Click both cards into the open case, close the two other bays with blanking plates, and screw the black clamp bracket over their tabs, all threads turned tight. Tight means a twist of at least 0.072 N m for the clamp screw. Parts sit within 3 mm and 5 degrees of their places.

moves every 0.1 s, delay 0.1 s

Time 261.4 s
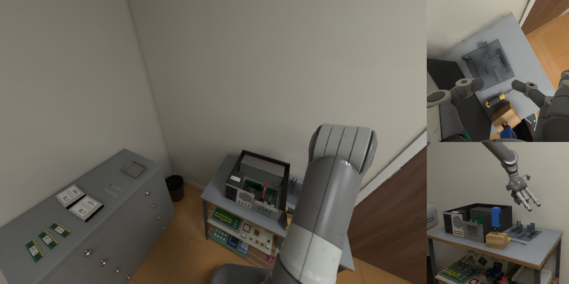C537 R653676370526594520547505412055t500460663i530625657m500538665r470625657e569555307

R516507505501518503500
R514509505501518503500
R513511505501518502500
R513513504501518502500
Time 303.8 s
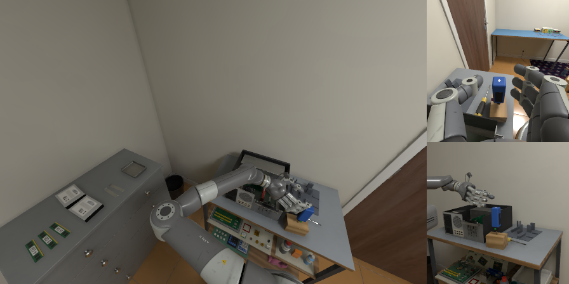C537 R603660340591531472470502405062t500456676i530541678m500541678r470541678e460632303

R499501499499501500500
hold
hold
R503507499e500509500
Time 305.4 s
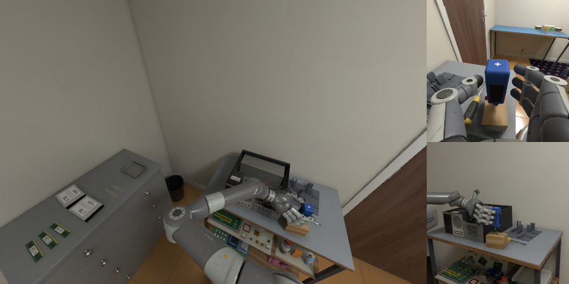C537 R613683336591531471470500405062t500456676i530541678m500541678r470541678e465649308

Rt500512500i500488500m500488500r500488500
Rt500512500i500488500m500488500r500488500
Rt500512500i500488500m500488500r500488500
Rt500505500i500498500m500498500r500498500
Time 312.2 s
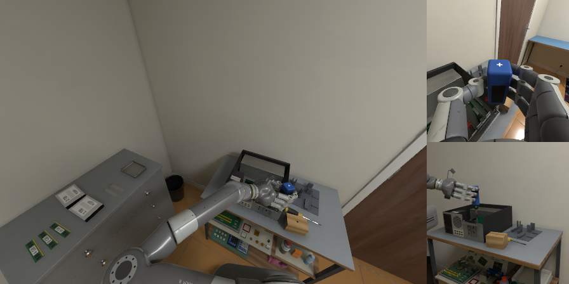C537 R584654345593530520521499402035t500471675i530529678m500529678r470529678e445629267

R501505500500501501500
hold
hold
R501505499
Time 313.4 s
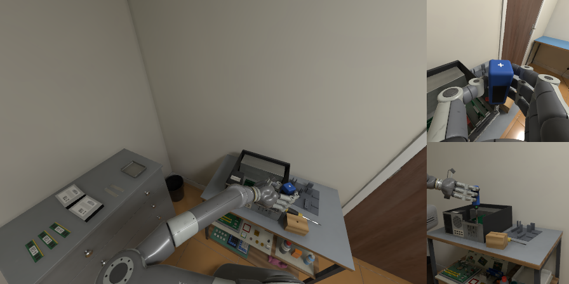C537 R584653345591531527529499404035t500472674i530530678m500530678r470530678e445623264

R500498499
R501496500
R500495500
R500494500
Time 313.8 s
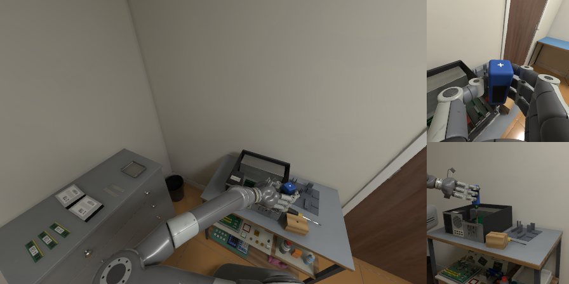C537 R584652345590531530531499405035t500472674i530530678m500530678r470530678e445620263

R500493500
R500493500
hold
R500498499
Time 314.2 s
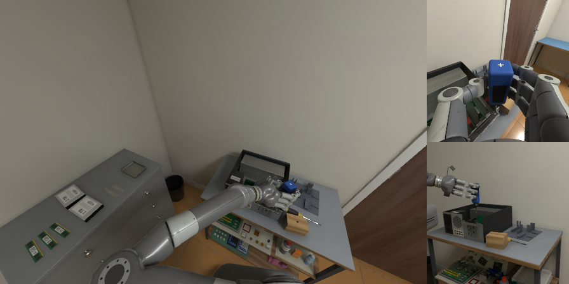C537 R584650345590531530531499405035t500472674i530530678m500530678r470530678e445618263

hold
hold
R498493501t500536484r500475491
R494486503
R479488511500503500500e497515491
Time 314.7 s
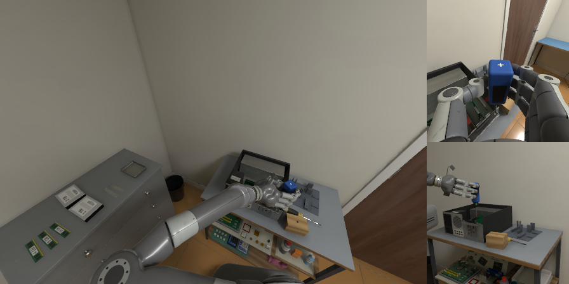C537 R584648345590531529531499405035t500472674i530530678m500530678r470530678e445618262

R463494519500505500500
R455498524500506499500
R457500523500506499500
R470500516500505500500
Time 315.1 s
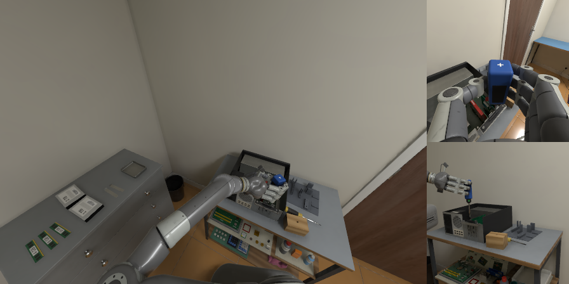C537 R570645352592531524526499403035t500471674i530530678m500530678r470530678e444629259

R483500509e500501502
R492500505e500497501
R496499502500500500500
R498499501
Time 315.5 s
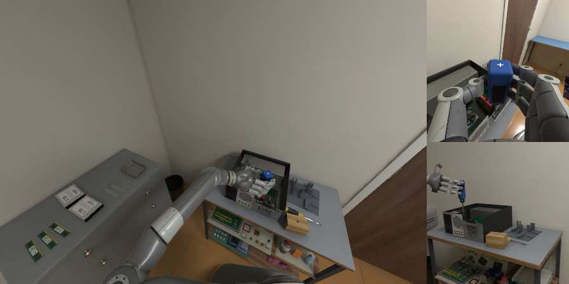C537 R561645357593531520521499402035t500471674i530530678m500530678r470530678e444631260

hold
hold
hold
R500506500
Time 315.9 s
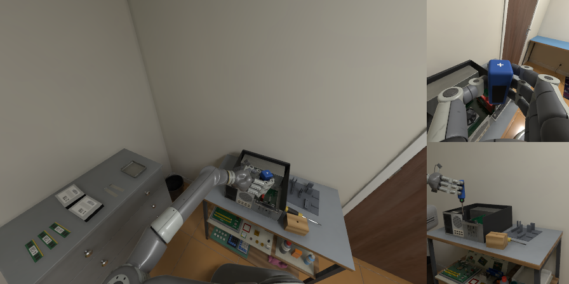C537 R560645357593531520521499402035t500471674i530530678m500530678r470530678e444632260

R500511500
R500514501
R501514500
R501511500
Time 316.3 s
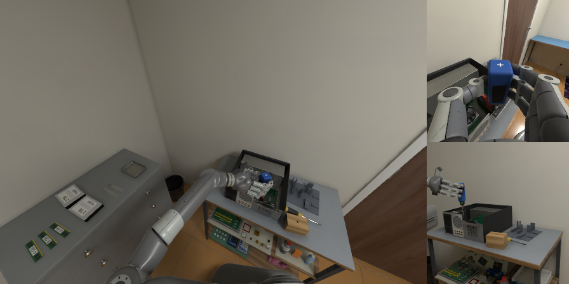C537 R560650357593530520521499402035t500471674i530530678m500530678r470530678e444635259

R500508500
R499505500
R500506500
hold
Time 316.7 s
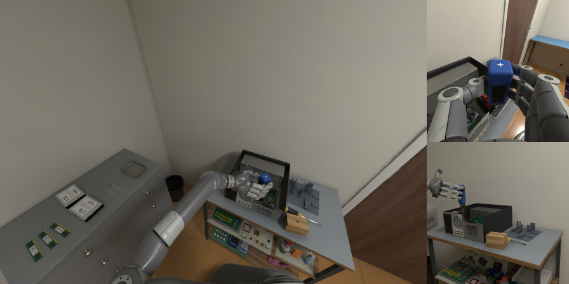C537 R560652357593530520521499402035t500471674i530530678m500530678r470530678e445637260

R500507501t500537482i500476492m500476492r500476492
R500507501500501501500
hold
hold
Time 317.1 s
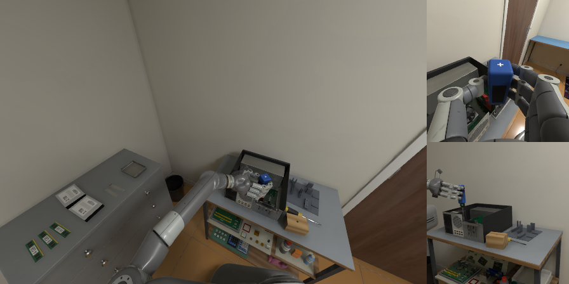C537 R560652358594530519521498402035t500472674i530530678m500530678r470530678e445637260

hold
R501507500
hold
hold
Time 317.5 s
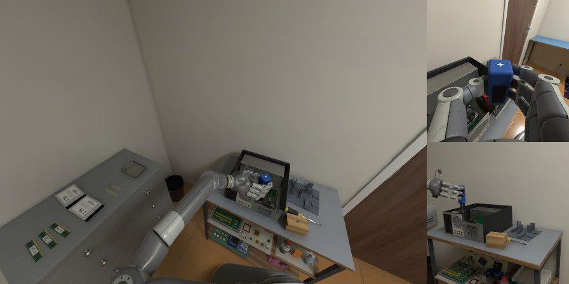C537 R560653358594530519521498402035t500472674i530530678m500530678r470530678e445637260

hold
hold
R500507500
hold
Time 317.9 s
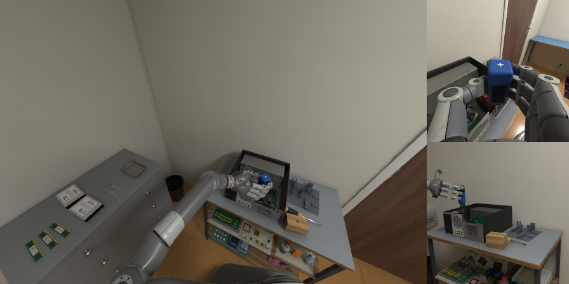C537 R560653357593530519521499402035t500472674i530530678m500530678r470530678e445638260

hold
R501507501
hold
hold
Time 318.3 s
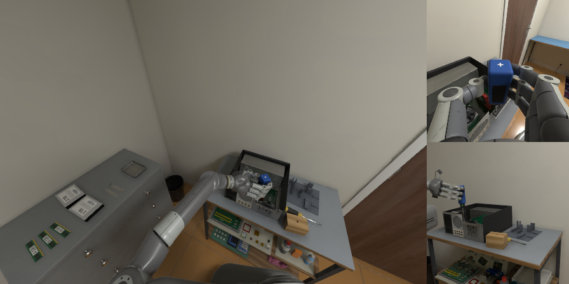C537 R560653358594530519521499402035t500472674i530530678m500530678r470530678e445638260

hold
hold
hold
hold
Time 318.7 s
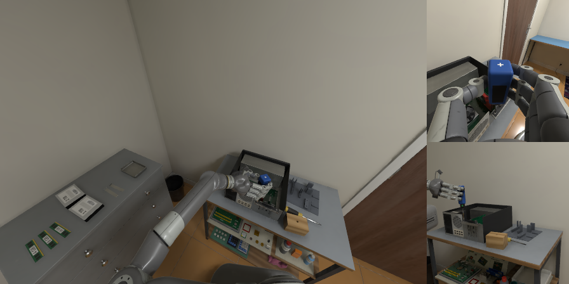C537 R560653357593530520521499402035t500472674i530530678m500530678r470530678e445638260

hold
hold
hold
hold
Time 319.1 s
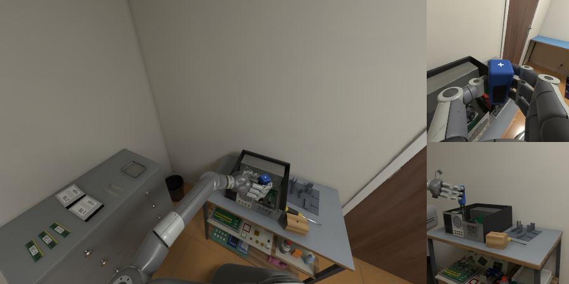C537 R560653358593530520522498402035t500472674i530530678m500530679r470531678e445638259

hold
hold
R501504499501501501500
R501503499500498501500
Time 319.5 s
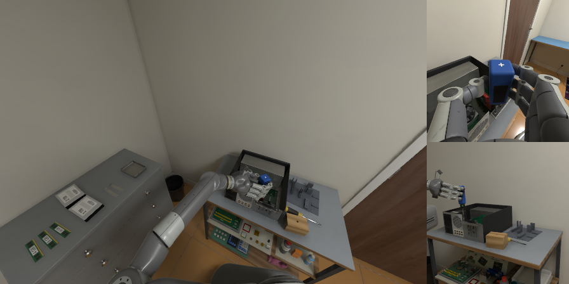C537 R560653358593530521523498403035t500473673i530530679m500531679r470531678e445637259

R501502499500496501500
R501501499501496501500
R501500499501496501500
R500499499500496500500
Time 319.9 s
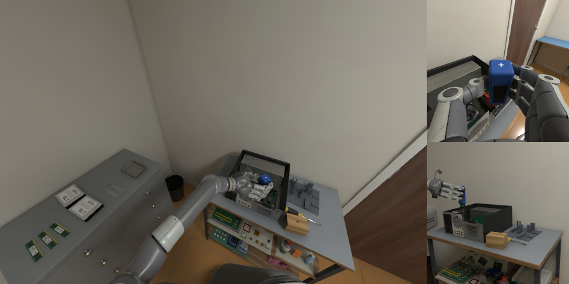C537 R560653357591530527529499404035t500473673i530530679m500531679r470531678e444636256

R500498500
R500496500
R500494500t500535484m500474491r500474491
R500493499
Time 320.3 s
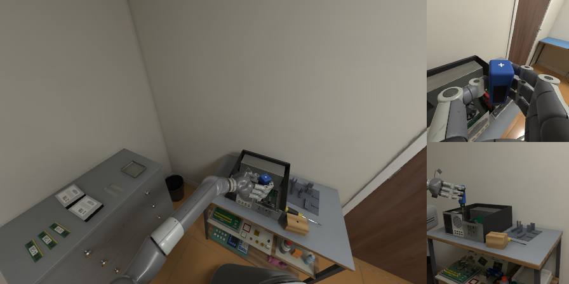C537 R560652357591530530532498405035t500473673i530530679m500531679r470531678e444634254

R500493499
R500494500
R500496500
hold
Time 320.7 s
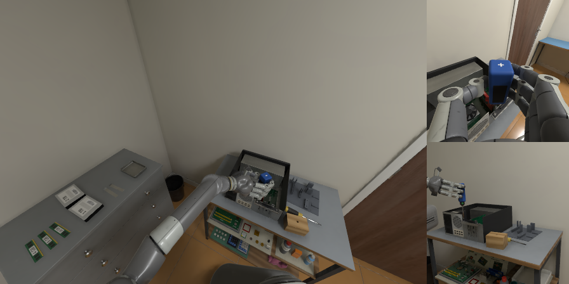C537 R560649357591530530532498405035t500472674i530530679m500530679r470530678e444633254

hold
hold
R501492500
R503484499500501500500
R516479494500506500500
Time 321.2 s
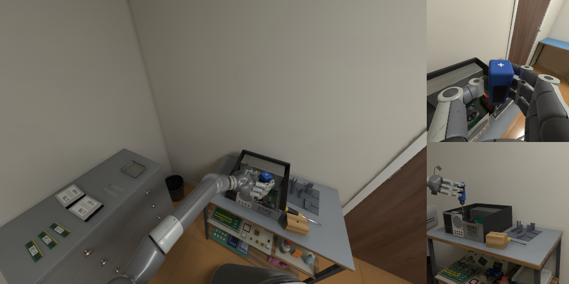C537 R561647357591530529531498405035t500472674i530530679m500530679r470530678e444632254

R531479489500510500500
R544487485500512500500e504490537
R550495482500514500500e507492542
R551498481500514500500
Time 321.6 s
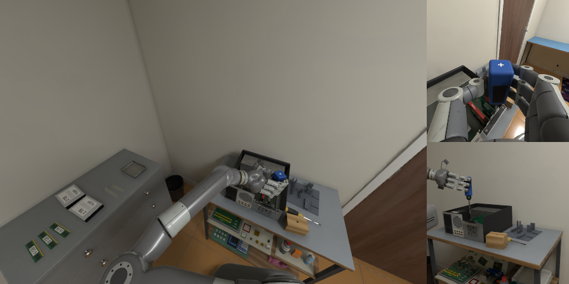C537 R576641351594531515516498401035t500472674i530530679m500530679r470530678e445628265

R551500481500514499500
R551501481500514499500
R550503482500515500500
R546514484500515500500
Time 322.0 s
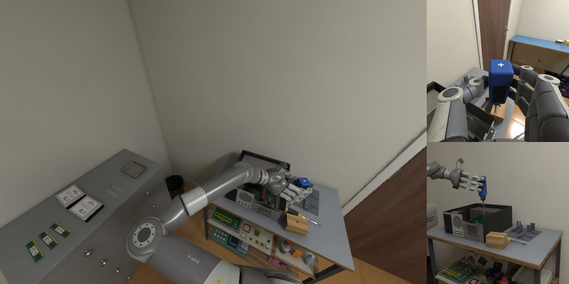C537 R598641342595531494494498400035t500472674i530530679m500530679r470530678e451628287

R539527486500515500500
R526538491500513499500e523526533
R513542496500509499500
R504532498500505500500
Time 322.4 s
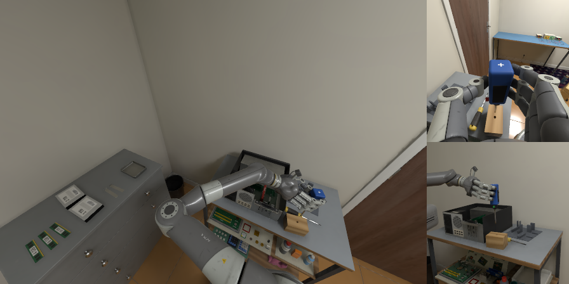C537 R613655337592530473473498404035t500472674i530530679m500530679r470530678e462635307

R500519499
R500510499
R500504500
R500501500
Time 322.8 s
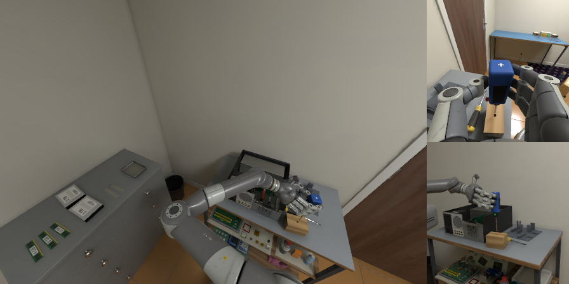C537 R614663336591530471470498405035t500472674i530530679m500530679r470530678e465642309

hold
R499499500
hold
R500501500
R500506500
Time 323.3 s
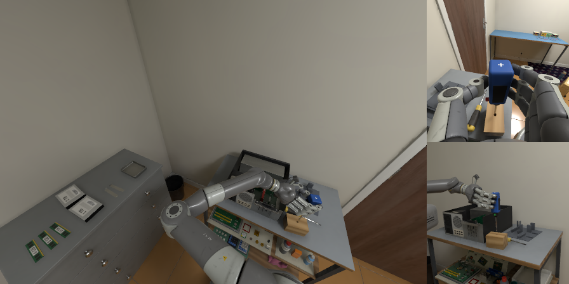C537 R614663337591530471470498405035t500472674i530530679m500530679r470530678e465642309

R500510500
R500513500
R500515500
R499520500
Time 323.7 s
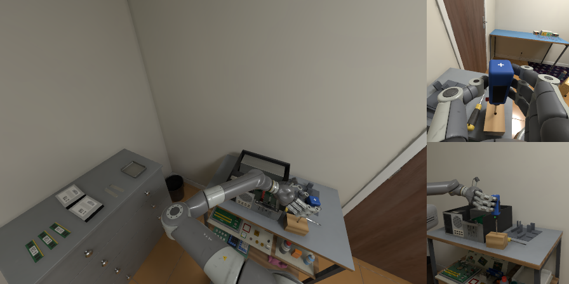C537 R614667337591530471470498405035t500472674i530530679m500530679r470530678e465645308

R499525500500500501500
R500527500
R501524500e502505501
R500518499e501498502
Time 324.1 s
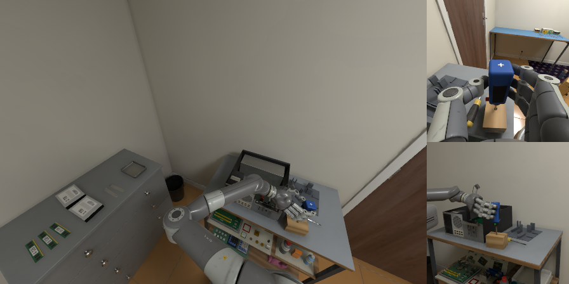C537 R614678337591531471470498405035t500472674i530530679m500530679r470530678e466651307

R499511500e500495502
R500505500e500495502
R500501500e500497501
Re500499500
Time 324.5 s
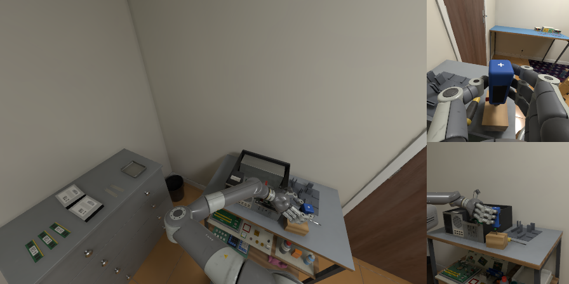C537 R614683337591531471470498405035t500472674i530530679m500530679r470530678e466650308

hold
R500501500t500527490i500481494m500481494r500480494
Rt500510497i500493498m500493498r500493498
Rt500499500i500501500m500501500r500501500
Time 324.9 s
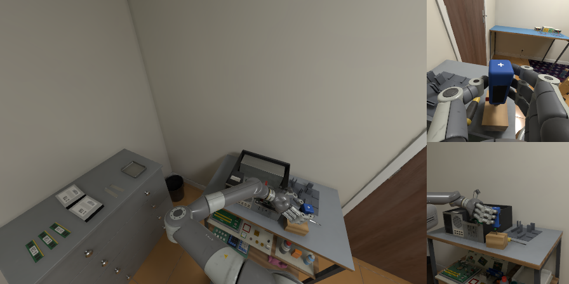C537 R614683337591531471470498405035t500472674i530530679m500530679r470530678e466650308

Rt500498500i500502500m500502500r500502500
Rt500498500i500503500m500503500r500503500
Rt500497500i500504500m500504500r500504500
Rt500487501i500511500m500511500r500511500
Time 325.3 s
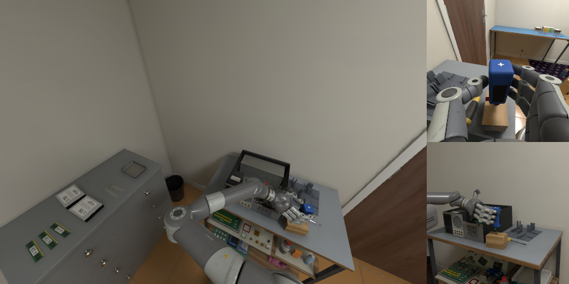C537 R614684337591531471470498405041t500469674i530533679m500533679r470533678e466650308

Rt500486501i500509499m500509499r500508499
Rt500490501i500506499m500506499
hold
R499499500
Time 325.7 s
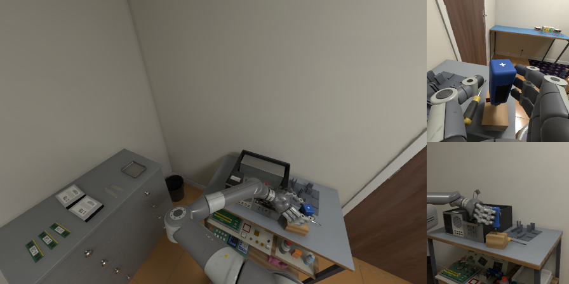C537 R614684337591531471470498405061t500457675i530542678m500542678r470542678e466650308

R494496502
R489491504
R483480506
R479469506
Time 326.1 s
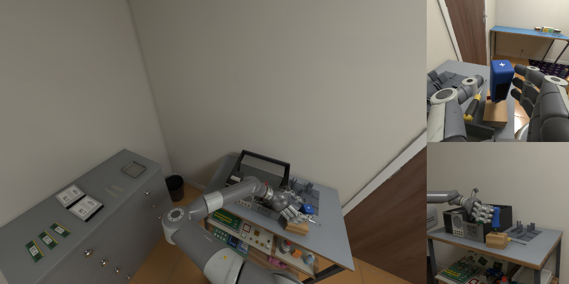C537 R610681338591531471470498405062t500457675i530542678m500542678r470542678e465649306

R479461506
R484461505
R489470504e494483495
R494481502e496488497
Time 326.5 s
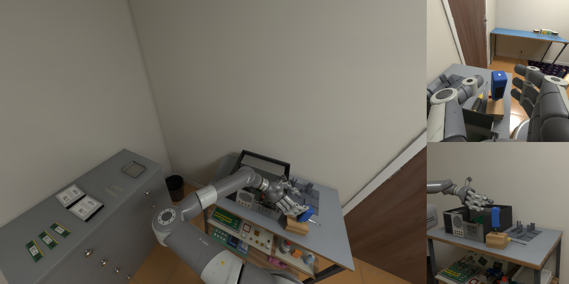C537 R602664340590531471470498404062t500457675i530542678m500542678r470542678e460640302

R497491501
hold
hold
hold
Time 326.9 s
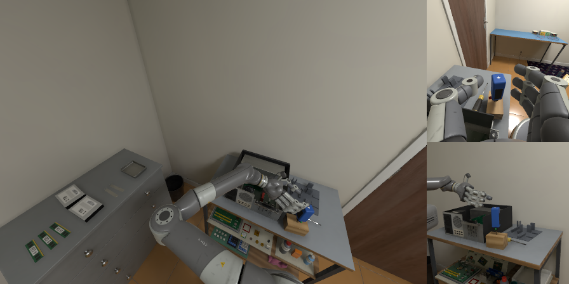C537 R600661341590531471470498405062t500457675i530542678m500542678r470542678e459636301

hold
hold
hold
hold
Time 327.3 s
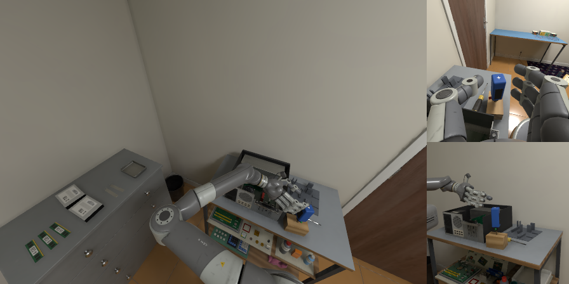C537 R600661341591531471470498405062t500457675i530542678m500542678r470542678e459637302

hold
hold
hold
hold
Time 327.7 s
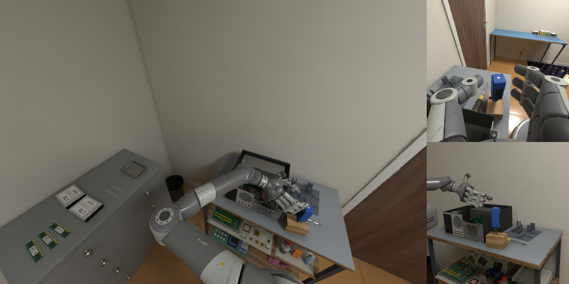C537 R600661341591531471470498405062t500457675i530542678m500542678r470542678e459637302

done
